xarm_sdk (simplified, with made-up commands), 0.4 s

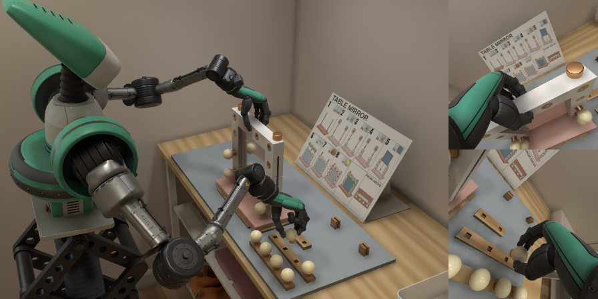R 521 -296 112, 0 -28 -96, 100 -6 2, 26, tips 15 25 124, 24 66 125, 6 66 125, -10 41 58, -21 41 53. L 565 -1 300, 0 -19 -98, -100 -1 1, 30, tips 15 -24 125, 21 -69 125, 4 -70 125, -13 -70 122, -28 -69 109. Base. Camera -106 -1275 1026, 35 80 -49, 91 -41 -2
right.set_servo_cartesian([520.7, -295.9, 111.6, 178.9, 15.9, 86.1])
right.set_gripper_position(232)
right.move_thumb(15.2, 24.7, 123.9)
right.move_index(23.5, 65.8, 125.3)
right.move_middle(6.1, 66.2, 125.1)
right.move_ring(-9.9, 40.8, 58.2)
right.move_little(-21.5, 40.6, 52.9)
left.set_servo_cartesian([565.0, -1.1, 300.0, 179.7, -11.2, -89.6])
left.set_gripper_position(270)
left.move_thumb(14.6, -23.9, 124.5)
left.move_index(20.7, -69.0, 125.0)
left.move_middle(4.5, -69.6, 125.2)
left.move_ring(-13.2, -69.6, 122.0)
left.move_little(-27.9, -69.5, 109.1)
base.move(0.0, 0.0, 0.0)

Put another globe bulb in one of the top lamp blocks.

right.set_servo_cartesian([503.3, -213.1, 163.9, 144.7, 11.6, 77.1])
right.set_gripper_position(104)
right.move_thumb(17.2, 46.1, 117.3)
right.move_index(22.5, 55.1, 122.3)
right.move_middle(5.3, 55.5, 121.2)
right.move_ring(-9.8, 42.1, 56.3)
right.move_little(-21.4, 41.5, 51.4)
left.set_servo_cartesian([565.7, -0.9, 299.6, 179.8, -11.2, -89.4])
left.set_gripper_position(135)
left.move_thumb(16.2, -51.3, 116.0)
left.move_index(20.2, -55.0, 121.0)
left.move_middle(4.7, -62.6, 123.0)
left.move_ring(-12.7, -66.0, 121.2)
left.move_little(-27.7, -67.8, 109.0)
base.move(0.1, 0.0, 0.0)
